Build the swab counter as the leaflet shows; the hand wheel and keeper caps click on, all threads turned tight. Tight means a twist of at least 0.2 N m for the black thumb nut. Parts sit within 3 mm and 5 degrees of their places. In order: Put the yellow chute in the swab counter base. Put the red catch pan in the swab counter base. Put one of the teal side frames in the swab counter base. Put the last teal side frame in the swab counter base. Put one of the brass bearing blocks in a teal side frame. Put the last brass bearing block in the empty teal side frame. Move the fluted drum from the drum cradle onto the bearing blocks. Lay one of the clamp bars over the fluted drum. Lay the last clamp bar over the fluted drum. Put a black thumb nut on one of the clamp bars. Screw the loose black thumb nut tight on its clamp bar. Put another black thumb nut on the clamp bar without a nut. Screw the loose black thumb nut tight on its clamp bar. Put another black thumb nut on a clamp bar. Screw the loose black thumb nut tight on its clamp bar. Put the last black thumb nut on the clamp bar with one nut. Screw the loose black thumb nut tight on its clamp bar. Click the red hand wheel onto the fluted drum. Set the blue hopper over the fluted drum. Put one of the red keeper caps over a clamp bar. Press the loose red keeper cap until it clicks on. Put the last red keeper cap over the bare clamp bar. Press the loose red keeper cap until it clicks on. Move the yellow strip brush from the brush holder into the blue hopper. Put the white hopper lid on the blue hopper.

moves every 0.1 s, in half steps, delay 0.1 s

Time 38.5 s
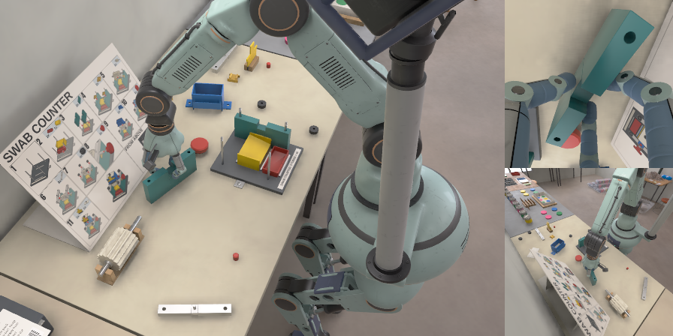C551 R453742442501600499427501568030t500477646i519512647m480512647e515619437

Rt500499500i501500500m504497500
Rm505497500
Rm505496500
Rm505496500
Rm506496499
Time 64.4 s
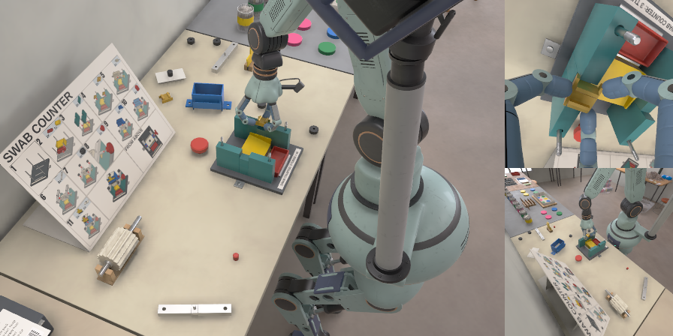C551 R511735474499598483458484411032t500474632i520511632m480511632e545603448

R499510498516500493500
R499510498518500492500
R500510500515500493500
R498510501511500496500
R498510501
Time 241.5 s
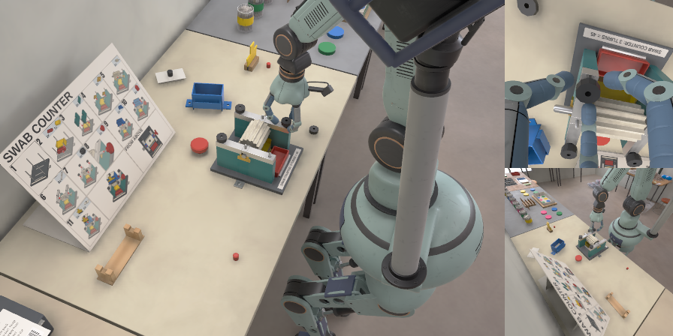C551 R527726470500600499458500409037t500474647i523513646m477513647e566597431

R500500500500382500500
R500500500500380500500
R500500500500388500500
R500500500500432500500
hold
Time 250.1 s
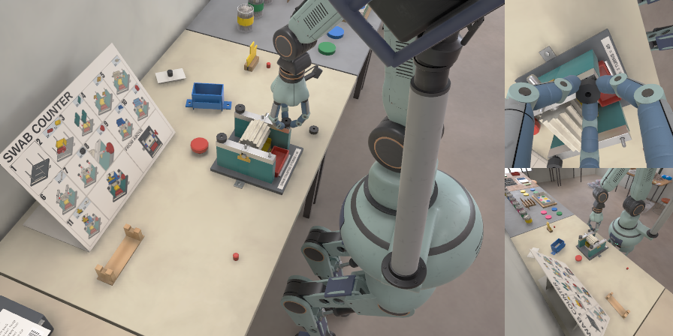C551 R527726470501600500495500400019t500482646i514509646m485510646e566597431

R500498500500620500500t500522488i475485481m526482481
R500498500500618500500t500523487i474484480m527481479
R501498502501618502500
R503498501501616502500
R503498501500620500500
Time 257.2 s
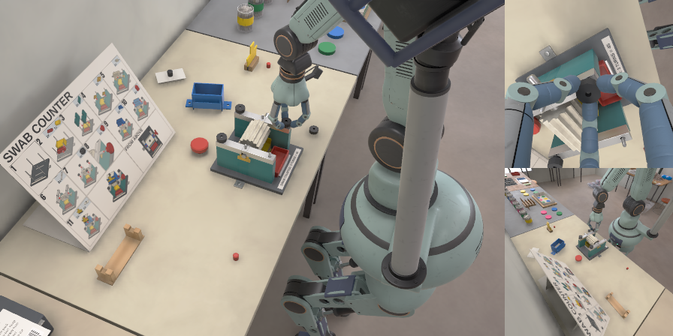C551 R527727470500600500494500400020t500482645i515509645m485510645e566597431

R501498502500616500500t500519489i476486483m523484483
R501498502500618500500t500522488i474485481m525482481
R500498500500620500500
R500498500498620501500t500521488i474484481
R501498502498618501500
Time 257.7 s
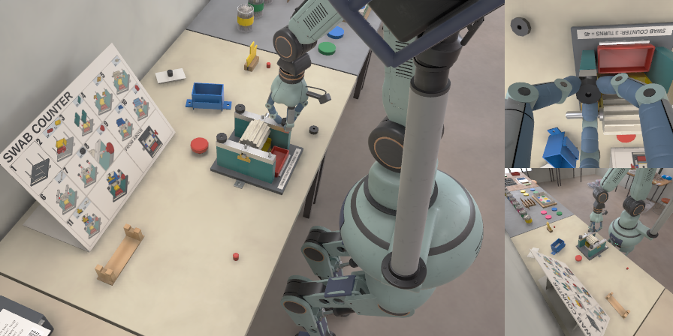C551 R527727470500600500408500461019t500482645i515509645m485510645e566597432

R503498501500620500500
R502498499500618500500
R502498499500620500500
R502498499500616500500
R502498499500616500500m524481481
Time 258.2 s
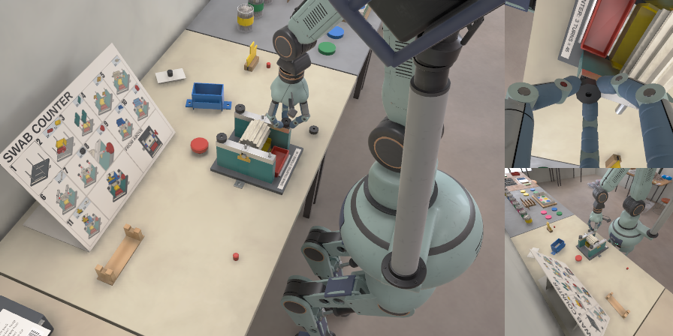C551 R527727470501600500425500566019t500482645i515509645m486510645e566597432

R502498499500618500500
R502498499500618500500
R502498499501618502500
R502498499501618502500
R502498499498620501500
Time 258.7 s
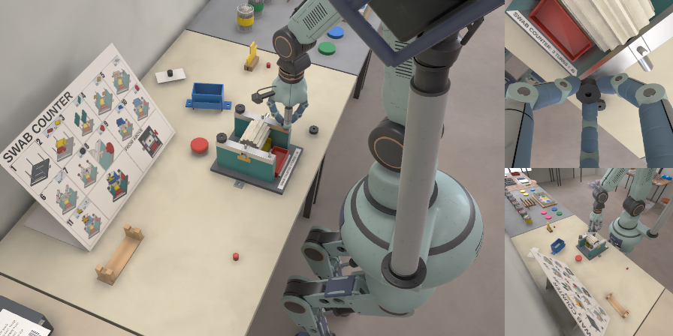C551 R527727470500600500527500596019t500482645i515509645m486510645e566597432

R502498499498618501500
R499498498500618500500m524480481
R499498498500616500500
R500498500500620500500
R500498500500620500500
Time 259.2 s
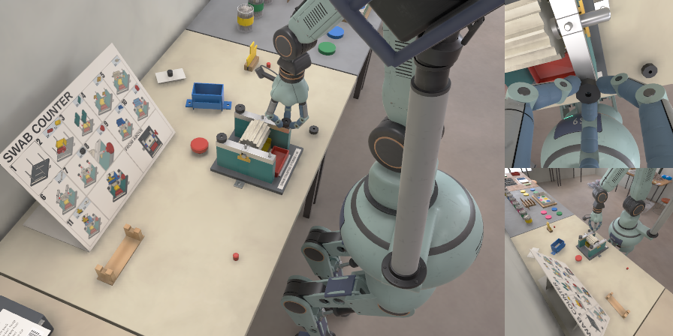C551 R527727470500600499598500519019t500482645i515509645m485509645e566597432

R499498498500620500500
R500498500500610500500
R500498500500568500500
hold
Rt500519489i478485484m521482483
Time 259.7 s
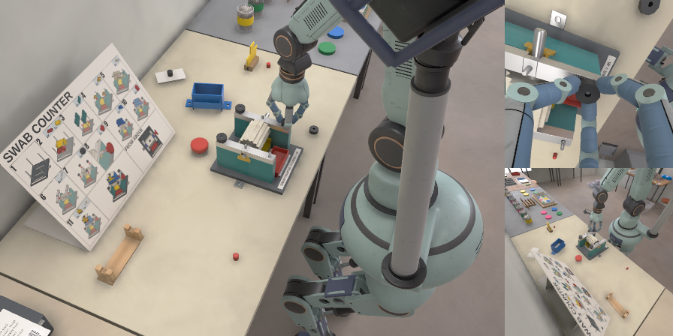C551 R527727470500600499584500446019t500482645i514509645m485509645e566597432

R500498500500500500500t500515493i484488490m516484489
Rt500511495i488491492m513489492
R498498501500498500500t500504499i495497498m505496498
R498498501500488500500t500499500i500501500m500501500
R498498501500450500500t500498500i502502500m498502500
R500498500500410500500t500496499i503502499m497502499
R500500500500390500500
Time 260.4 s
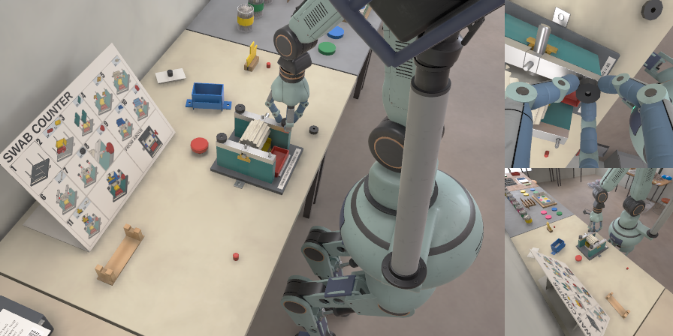C551 R527727470500600499595500469025t500479646i517512646m483510646e566597432

R500500500502384499500i502500500m498501500
R500500500502382499500t500498501i503501501m497502501
R500500500500380500500t500498501i504501501m497502501
R500500500500382500500t500498501
R500500500500382500500i503501501m498501501
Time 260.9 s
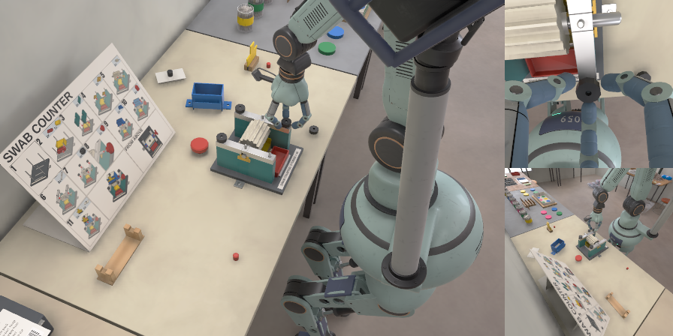C551 R527726470500600500571500571033t500475646i521512646m479512646e566597432

R499500498500380500500
R500500500500382500500
R500500500500380500500t500499500
R500500500499384498500
R500500500499382498500
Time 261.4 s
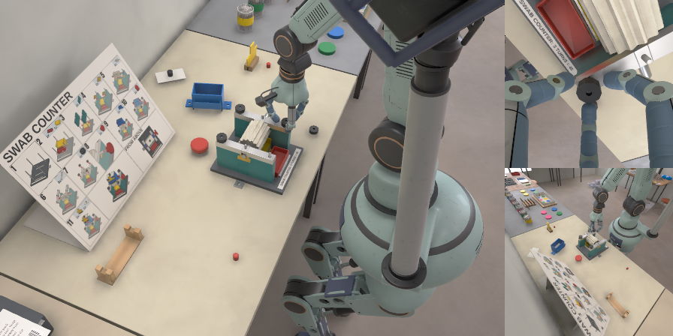C551 R527726470500600500466500594036t500474646i523513647m478513647e566597432

R500500500500384500500
R500500500500380500500
R500500500500382500500
R500500500500380500500
R500500500500382500500
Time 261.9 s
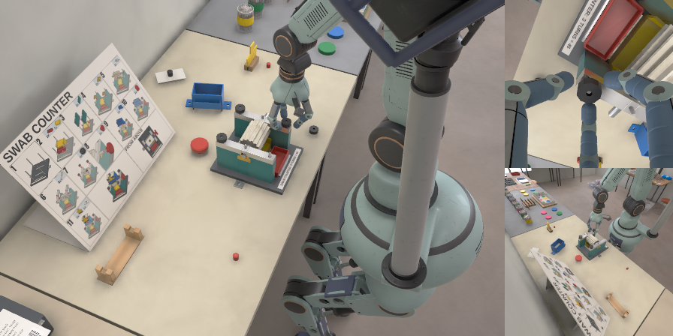C551 R527726470500600500401500510036t500474646i523513647m477513647e566597432

R500500500502384499500
R500500500502380499500
R500500500500382500500
R500500500500382500500
R500500500500382500500
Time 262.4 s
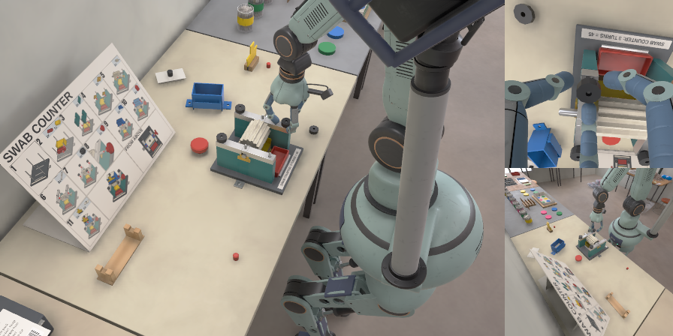C551 R527726470500600500447500415036t500474646i523513647m477513647e566597431

R500500500500382500500
R500500500500382500500
R500500500500390500500
R500500500500430500500
R500500500500476500500
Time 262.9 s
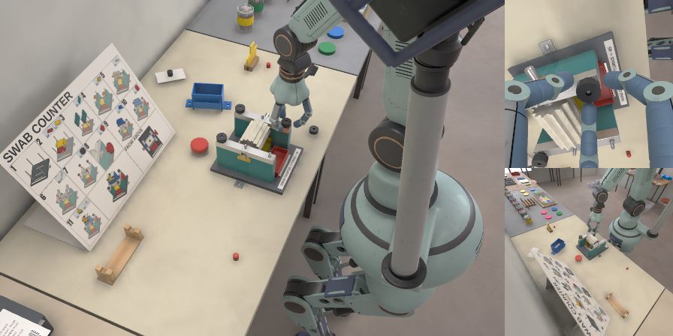C551 R527726470500600499546499411036t500474646i523513647m477513647e566597432

hold
hold
R502500499502502499500t500505501i495497500m505497500
Rt500511501i490494500m511494500
R500500500t500512500i489494500
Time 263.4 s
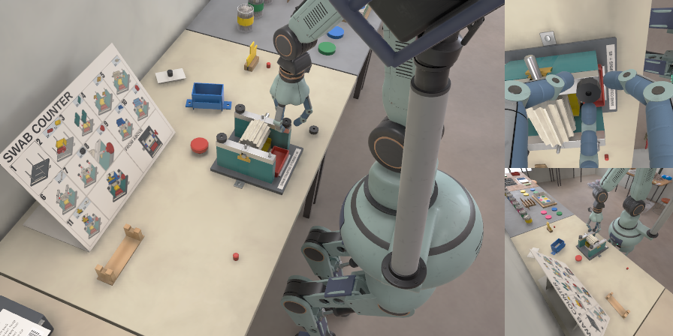C551 R527726470500600500550500414032t500476647i521512647m480512647e566597431

R500500500500502500500t500504498i495497498m505497498
Rt500511493i486492491m514491490
R500502500t500520488i476486482m525485481
R500500500500508500500t500524486i472484479m529483478
R500498500500546500500i473485480
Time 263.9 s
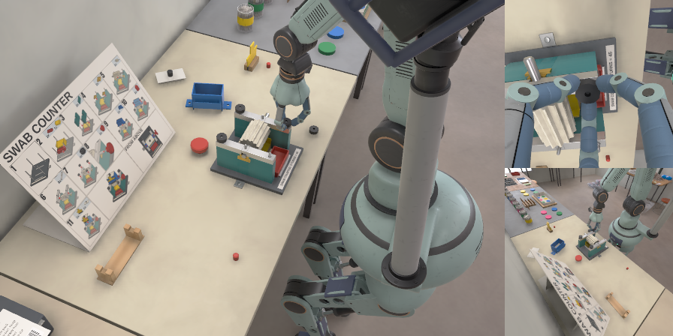C551 R527727470500600500549500413019t500482646i515508645m485509646e566597432

R500498500500586500500i473486480m528483479
R500498500501606502500m527482479
R500498500501610502500i472487480
R500498500500610500500
R501498502500610500500
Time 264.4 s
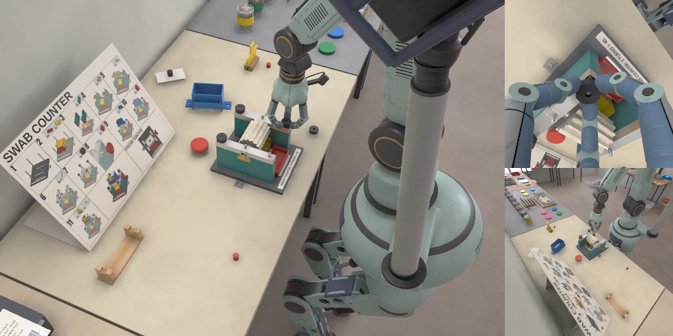C551 R527727470500600500466500406019t500482645i515507645m485510646e566597432

R501498502500610500500
R501498502501610502500
R501498502501610502500
R501498502500612500500t500521488i471488480m526480479
R501498502500610500500
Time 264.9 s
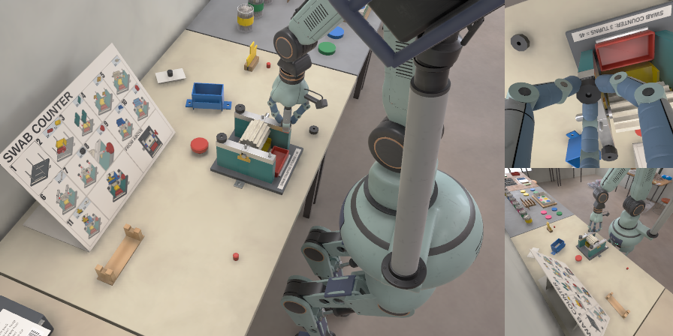C551 R527727470500600501402500481019t500483645i515507645m485510646e566597432

R501498502501610502500
R503498501501608502500
R503498501500606500500
R503498501500590500500
R503498501500572500500
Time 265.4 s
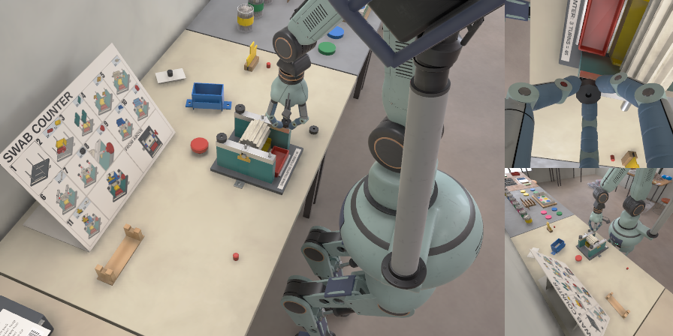C551 R527727470501600501432500574019t500482645i515508645m485510646e566597432

R503498501501566502500
R503498501501564502500
R504498501500562500500
R503498501498564501500
R502498499500564500500
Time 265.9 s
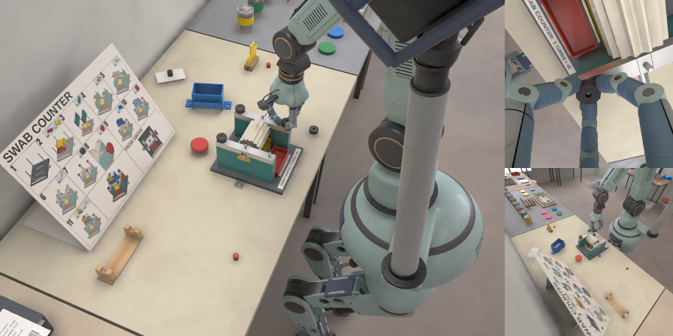C551 R527727470501600501488499599019t500482645i515508645m485509646e566597432

R504498499500564500500
R504498499500562500500i471489480m526480478
R502498499500564500500
R502498499500564500500
R502498499500564500500
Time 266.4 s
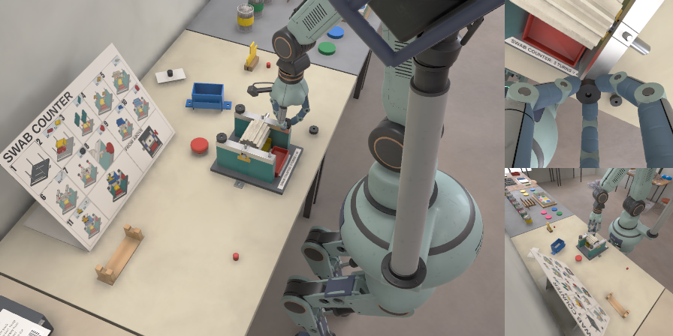C551 R527727470501600500547499588019t500482645i516507645m486510645e566597432

R502498499500564500500i469491480m525478479
R502498499501566502500
R502498499501564502500i468494479m523476479
R502498499500562500500
R502498499500548500500
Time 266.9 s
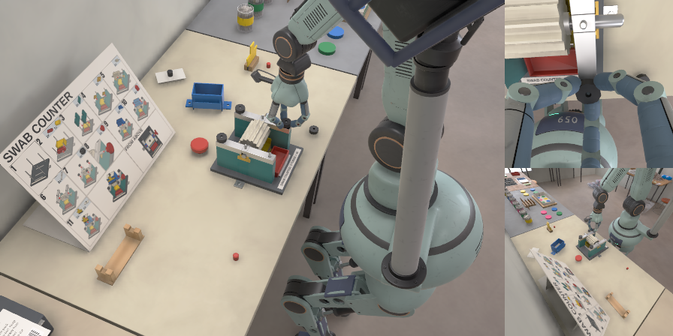C551 R527727470500600500588499547019t500482645i517505645m488512645e566597432

R502498499500532500500i467495480m521473479
R500498500500524500500i470492481m519473480
R498498501500524500500
R500498500500524500500
R500498500500522500500i471490481m518472480
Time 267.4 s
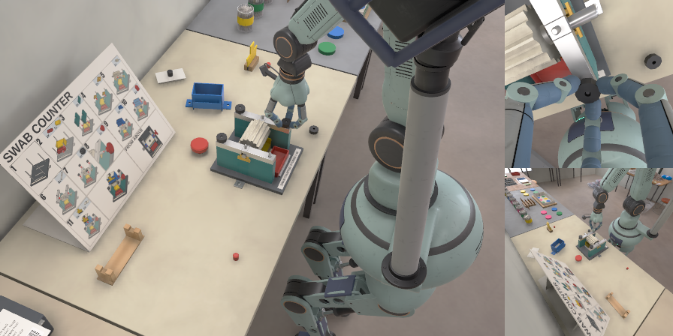C551 R527727470500600500598500520018t500481645i514509645m489512645e566597432

R498498501500522500500
R498498501500524500500
R500500500500498500500t501522488m517471480
hold
Rt501522488i472490482m517470480
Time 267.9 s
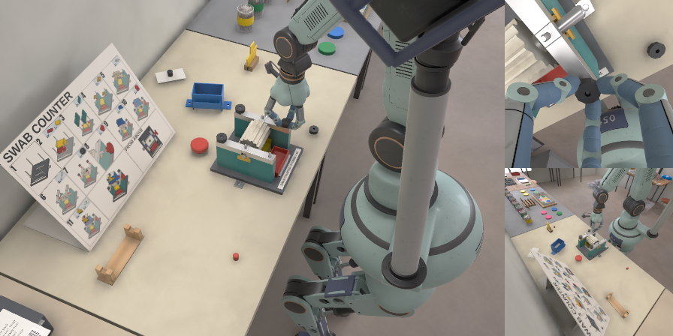C551 R527727470500600500599500513018t500481646i514509645m489511645e566597432

hold
hold
R500500500500516500500
R500500500500528500500
R498500501500532500500t501523487i473491482m516470479
R498500501500532500500
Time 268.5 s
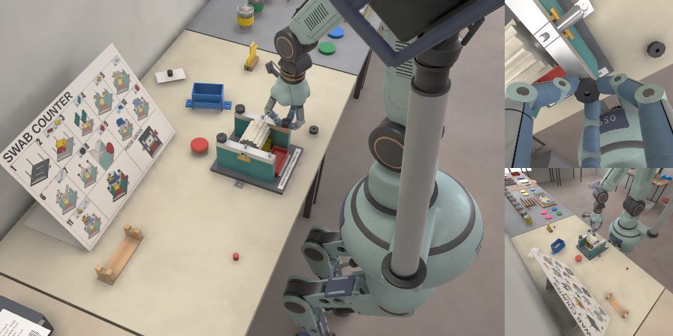C551 R528727470500600500600500501018t500480646i514508645m489511645e566597432

R500500500500498500500
Rt501524487i473492483m515469479
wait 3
Rt501522489i477490486m517473481
Rt500510496i489496495m509487493
Rt500499500i500501500m499500500
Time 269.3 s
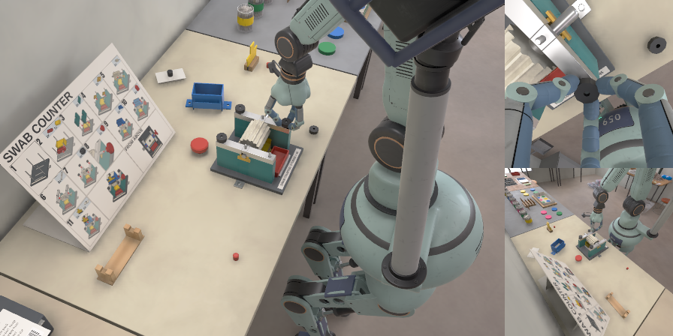C551 R528727470500600500600500500018t500480646i514508645m488510645e566597432

Rt500498500i502502500m497501500
Rt500496500i503503500m496501500
Rt500494500i506504500m491502500
Rt500494500i507504501m489502501
Rt500497500m492501501
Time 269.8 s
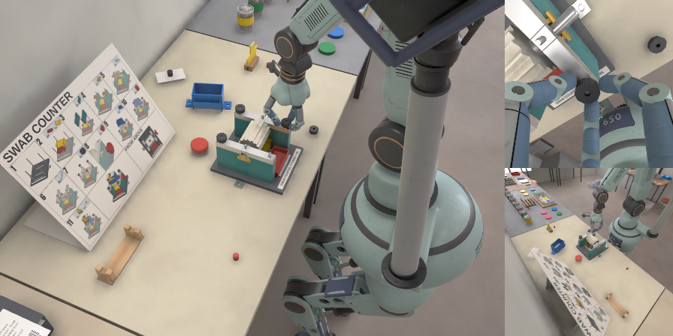C551 R528727470500600500600500499031t500474646i519512645m482513645e566597432

hold
R501488502500496500500m499500501
R501470504500488500500
R507462516500464500500
R517464534500434500500
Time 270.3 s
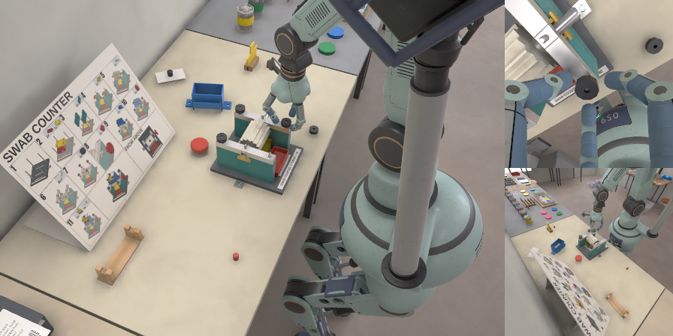C551 R528723471500600500600500507039t500472646i523514646m476514647e569596429

R525480544499414498500
R531498543501408497500
R535512535502406499500
R535524524502406499500
R533530519501404497500
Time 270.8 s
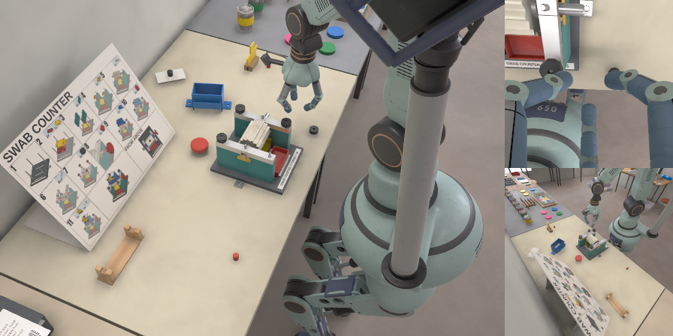C551 R535721481500600500564500577039t500472646i523514646m476514647e568596431

R530534515499404498500
R530536513500404500500
R527538512502406499500
R525540511502404499500
R523544512502404499500
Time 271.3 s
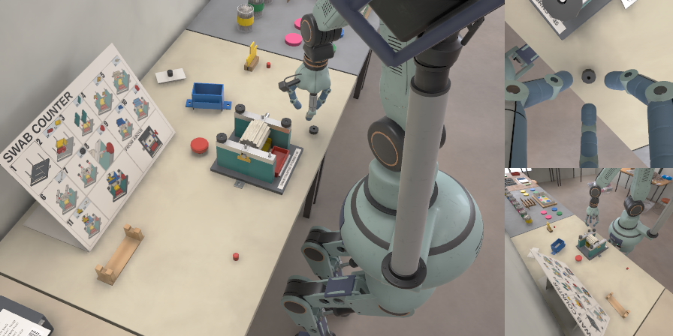C551 R544731485500600500478500598039t500472646i523514646m476514647e563598439

R521548514500406500500
R520552515499406498500
R514550512501418497500
R509546510502436499500
R506530506500460500500
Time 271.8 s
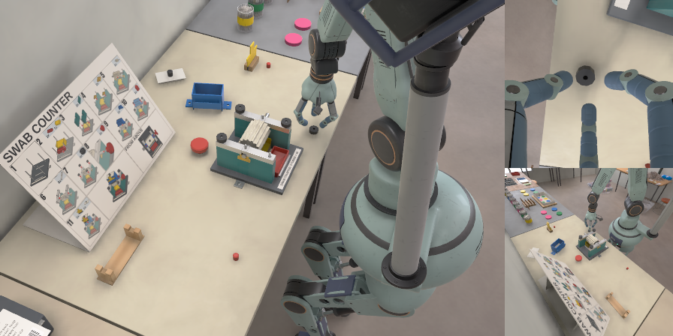C551 R548744488500600500414500550039t500472646i523514646m476514647e557604454

hold
hold
hold
R501514497500498500500
R501528497
